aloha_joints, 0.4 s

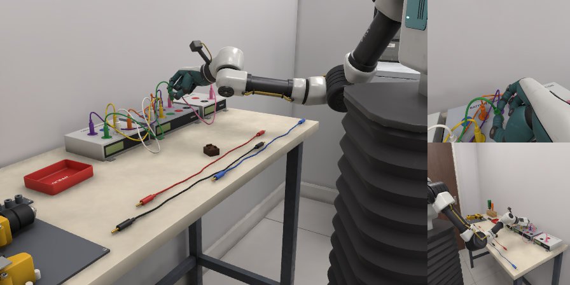R joints 10 31 89 -11 -46 93, 566 -491 102, 68 8 -73, 36 -90 24, 1, tips 18 35 106, 19 57 108, 7 45 62, -10 43 56, -22 42 51. Torso joints 362. Base. Camera 377 740 390, 4 -94 -33, -100 -4 -1
[0.172, 0.542, 1.559, -0.186, -0.801, 1.617, 0.02, 0.018, 0.035, 0.106, 0.019, 0.057, 0.108, 0.007, 0.045, 0.062, -0.010, 0.043, 0.056, -0.022, 0.042, 0.051, 0.362, 0.000, 0.000, 0.000]

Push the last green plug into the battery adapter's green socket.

[0.229, 0.483, 1.491, -0.246, -0.863, 1.916, 0.00, 0.019, 0.043, 0.102, 0.020, 0.049, 0.103, 0.007, 0.045, 0.062, -0.010, 0.043, 0.056, -0.022, 0.042, 0.051, 0.362, 0.000, 0.000, 0.000]
